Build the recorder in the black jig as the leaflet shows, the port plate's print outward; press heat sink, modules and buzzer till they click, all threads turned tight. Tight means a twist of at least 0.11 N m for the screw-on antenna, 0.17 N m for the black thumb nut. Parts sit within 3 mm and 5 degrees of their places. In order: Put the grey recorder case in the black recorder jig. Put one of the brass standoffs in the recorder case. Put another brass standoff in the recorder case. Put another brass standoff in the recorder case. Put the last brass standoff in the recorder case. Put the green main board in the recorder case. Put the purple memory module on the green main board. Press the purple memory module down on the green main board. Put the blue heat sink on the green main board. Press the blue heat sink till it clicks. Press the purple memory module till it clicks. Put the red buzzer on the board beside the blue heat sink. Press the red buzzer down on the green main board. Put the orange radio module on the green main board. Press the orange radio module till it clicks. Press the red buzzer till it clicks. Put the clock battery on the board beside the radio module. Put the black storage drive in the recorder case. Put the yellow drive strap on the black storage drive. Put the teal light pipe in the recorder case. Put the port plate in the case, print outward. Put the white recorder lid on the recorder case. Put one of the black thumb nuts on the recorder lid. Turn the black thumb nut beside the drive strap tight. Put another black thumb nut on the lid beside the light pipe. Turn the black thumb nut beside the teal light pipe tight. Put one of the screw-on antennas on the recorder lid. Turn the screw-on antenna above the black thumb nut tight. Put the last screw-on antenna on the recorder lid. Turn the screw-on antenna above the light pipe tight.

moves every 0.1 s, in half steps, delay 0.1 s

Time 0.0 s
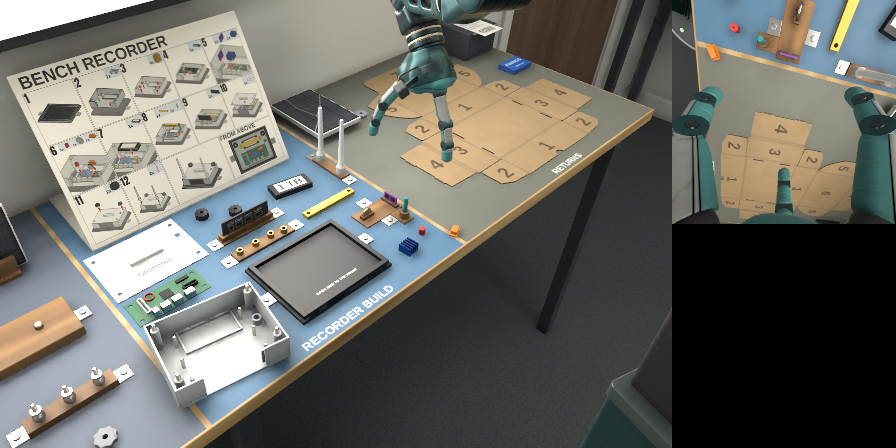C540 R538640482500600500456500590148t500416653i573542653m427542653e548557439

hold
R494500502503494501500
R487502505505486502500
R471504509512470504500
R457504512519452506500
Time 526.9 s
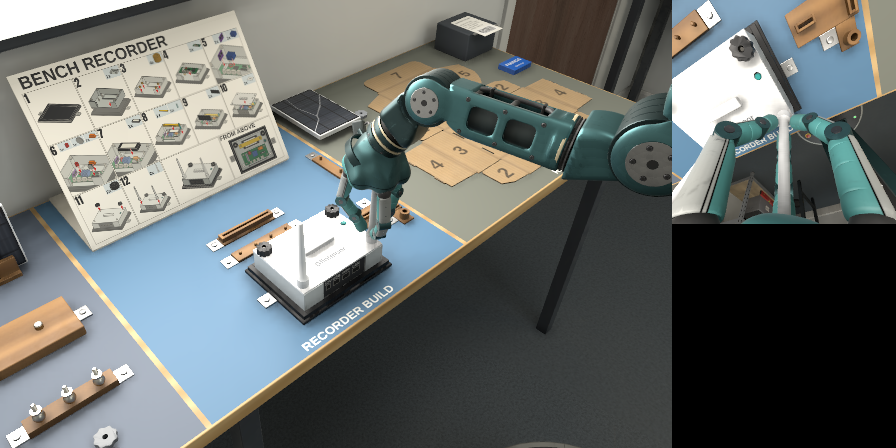C540 R515648426500600500596500473016t500483653i515509653m488507652e587585386

R500500500500468500500
R500500500500430500500
R500498502500402500500m499500500
R500498502498388500500
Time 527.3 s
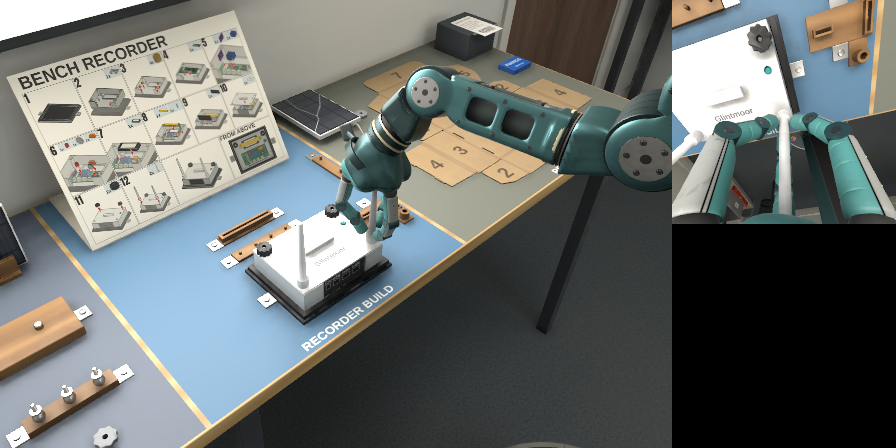C540 R515648425501600500600499504017t500483653i515509653m486508653e586584387

R498498502498382500500
R498500502498382502500
R498500502500382502500
R498500502500384500500
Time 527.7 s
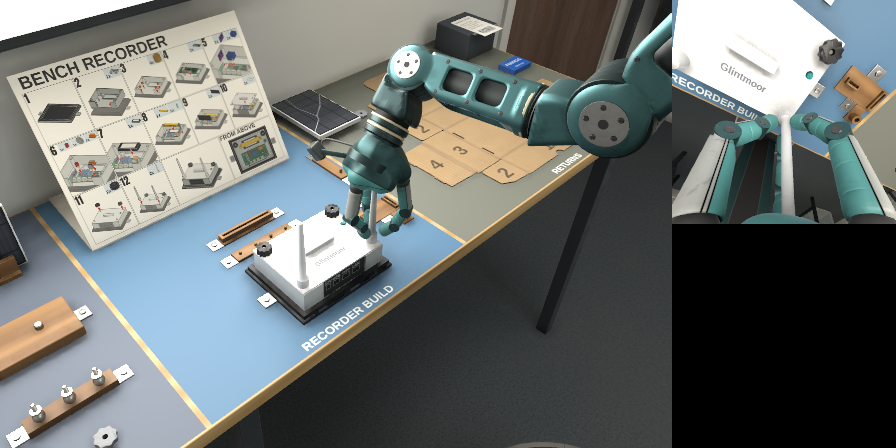C540 R515648426500600500565500576017t500483653i515509653m486508653e578580396

R498498500500382500500
R500498500498384498500
R500498500498382498500
R498498500500382500500
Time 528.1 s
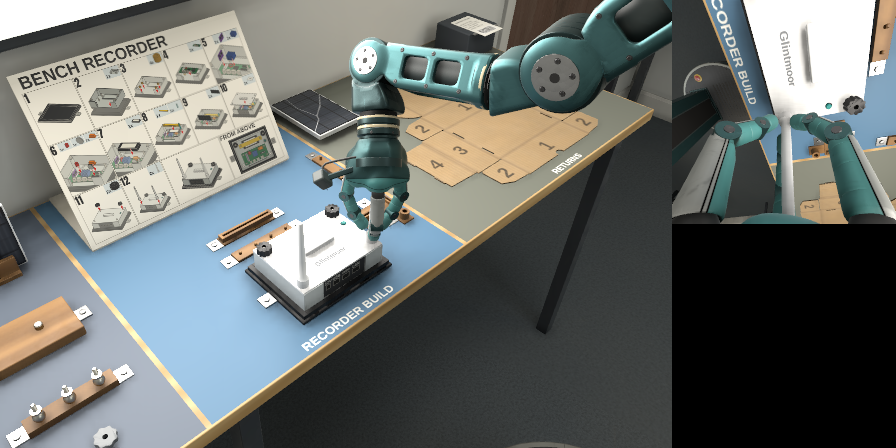C540 R515648426500600500489500599017t500483653i515509653m486508653e565571405

R500500498500382500500
R500500498500384500500
R500498498498382500500
R500500498500382500500
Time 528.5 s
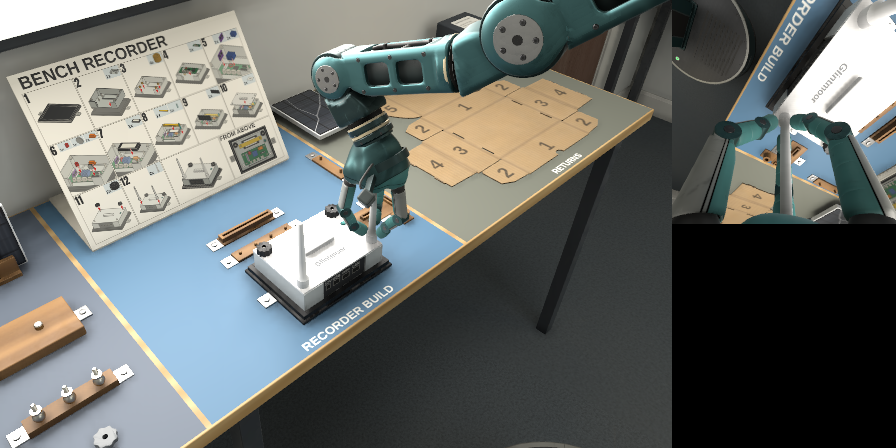C540 R515648426500600500419500559017t500483653i515509653m486508653e552561407

R500500498500382500500
R500500498500384500500
R500500500500384500500
R502500500502384500500
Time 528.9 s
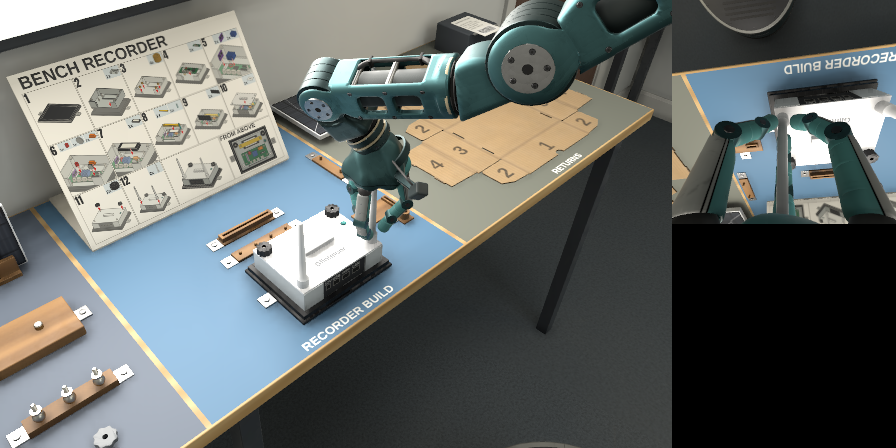C540 R514648426500600499402499480017t500483653i515509653m486508653e553565399

R502500500502382500500
R502500498500382500500
R502502498500382500500
R502500500500384500500
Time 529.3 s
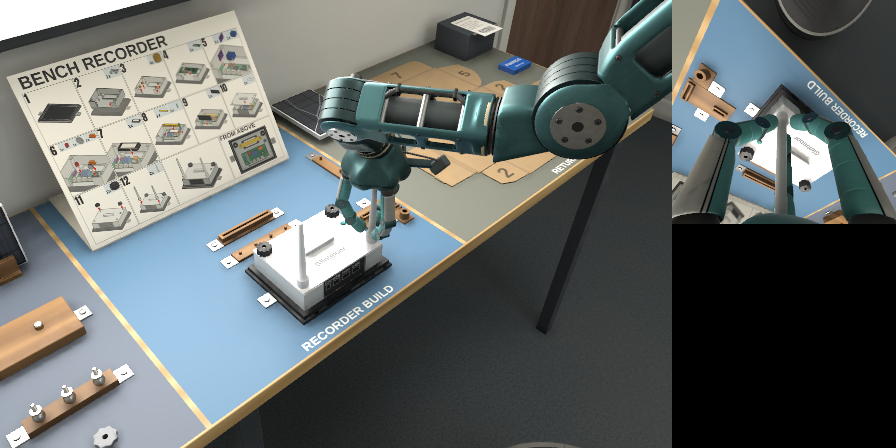C540 R514648426500600499448499414017t500483653i515509653m486508653e564575390

R502500500500384500500
R502500500500382502500
R502502500500384502500
R502500500500390502500
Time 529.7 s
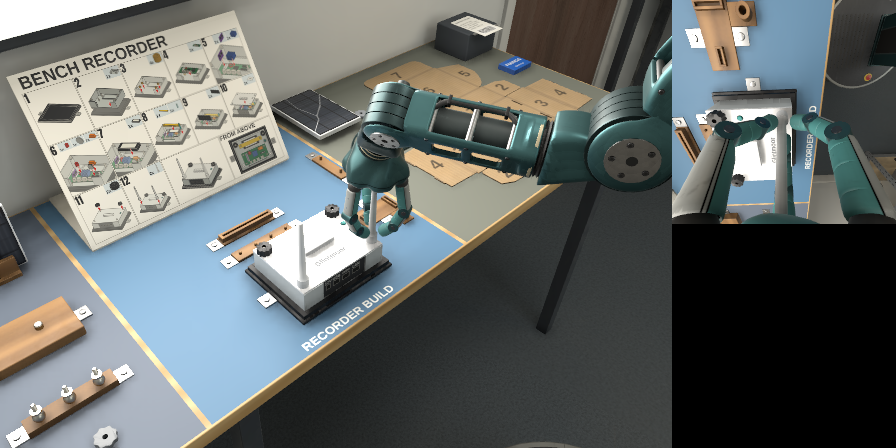C540 R515648426501600499528499404017t500483653i515509653m486508653e578583385

R500500502500410502500
R500500504502448502500
hold
R500502500500496500500
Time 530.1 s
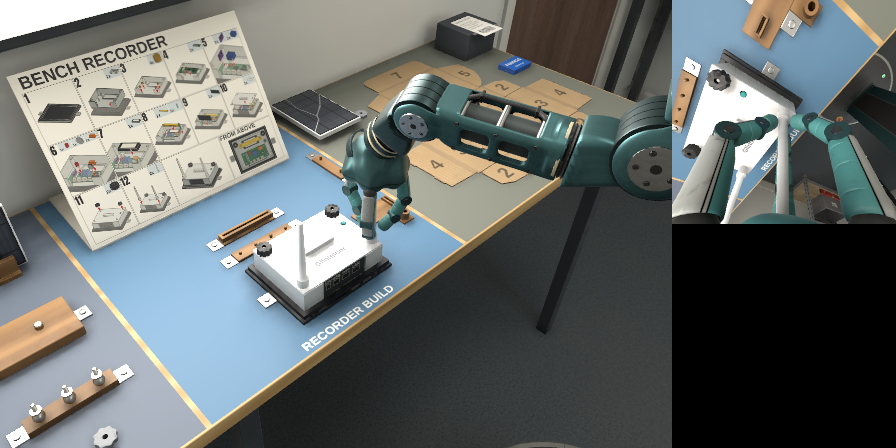C540 R515647426500600500572500430017t500483653i515509653m486508653e586585384

hold
hold
Rt500505500i495497500m504497500
Rt500506500m505497500
Rt500506500i495497500m505497500
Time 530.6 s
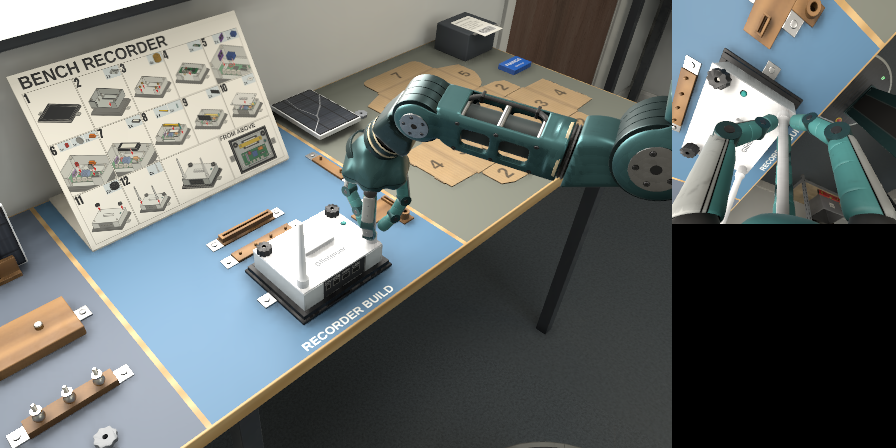C540 R515648426500600500573500431015t500484653i514508653m486508653e586585384

Rt500501499i494497499m505497499
Rt500500499i499499499
Rt500507497i493496496m506497497
Rt500512495i488493493m511494493
Rt500515493i484490490m515491490
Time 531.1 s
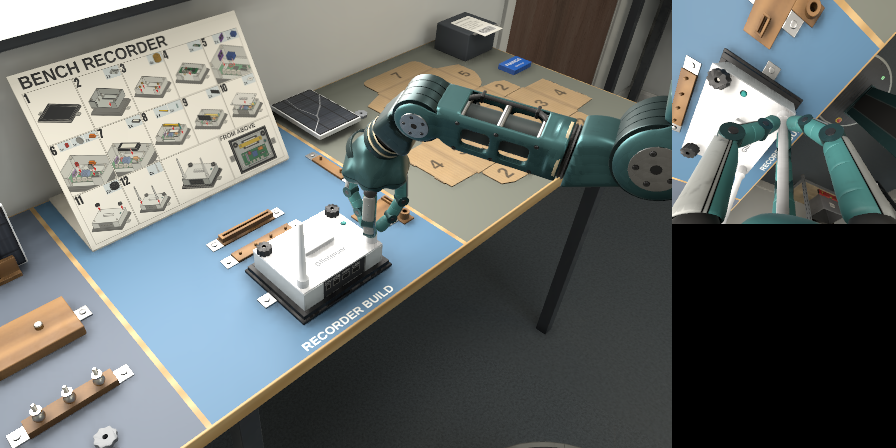C540 R515648426500600500572500431008t500487653i511506653m491505653e586585384

R502500498500516500500t500513494i486491491m513492492
R502500498500554498500t500510495i489493493m510494494
R502500498500590498500
R502500498500610500500t500511495i488492493m511493493
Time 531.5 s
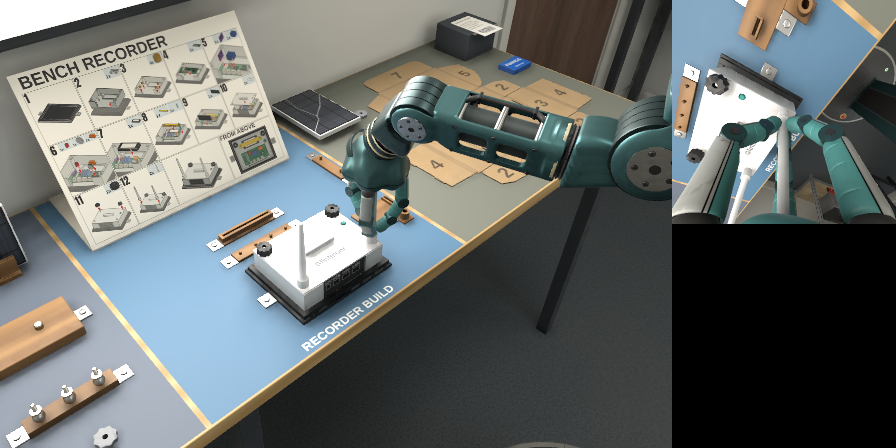C540 R515648426500600500561500421006t500488653i510506653m491505652e585585384

R502500498500616500500t500513494i486491492m513492492
R502500498500618498500t500514493i485491491m514491491
R502500498500620498500i485491490
R502500498500620498500i485491490
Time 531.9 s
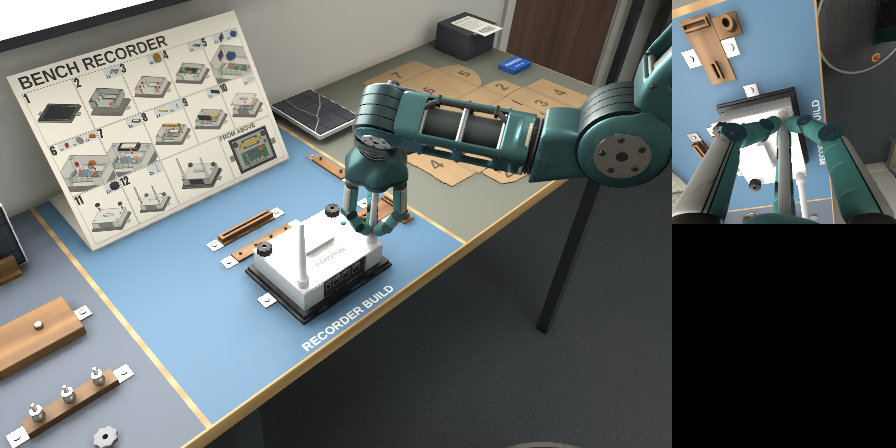C540 R514648426500600499488499401005t500488653i509505653m491505652e574581386

R502500498500620498500i485491490
R502500498500618498500
R502500498500618498500
R502500498498616498500
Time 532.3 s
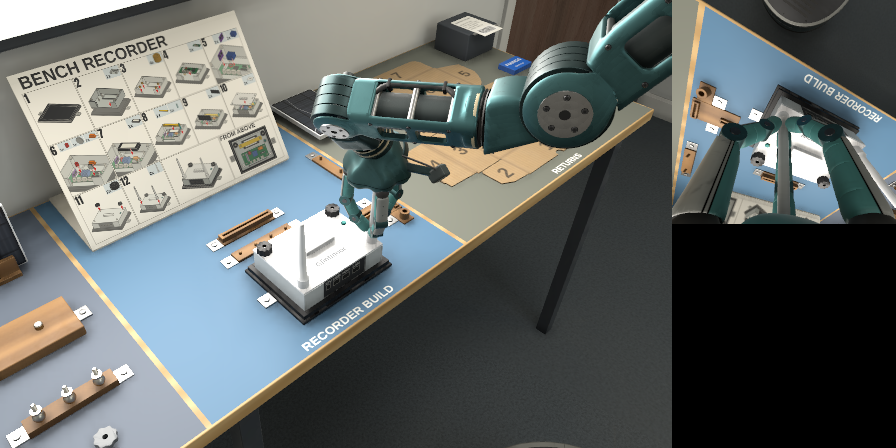C540 R514648426499600500418499443005t500488653i509505653m491505652e559572392

R502500498498618498500i486491491m514491491
R502500496498618498500
R502500496500618500500i486490491m514490490
R500500496500616500500i486490491m514490490
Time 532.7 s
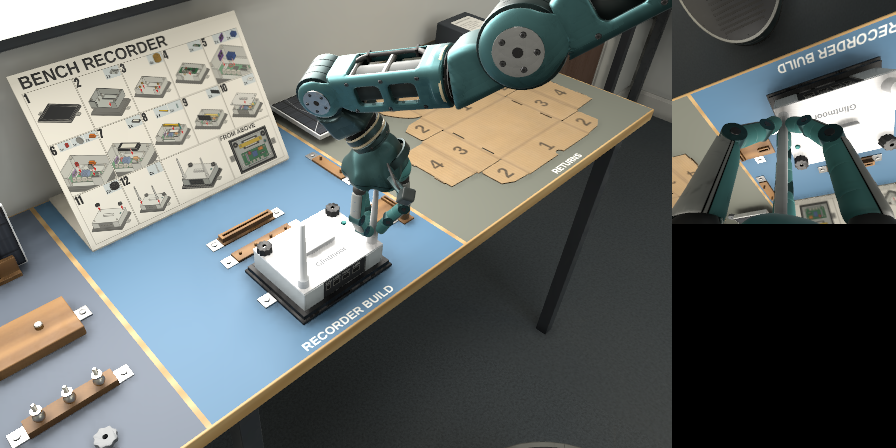C540 R515648426500600500403500522005t500488653i509505653m491505652e550561403

R500500496498618500500i486490491m514490490
R500500496498618502500i486490490m514490490
R500502496500618502500i486490490m515490490
R500502496500616502500i486490490m514490490
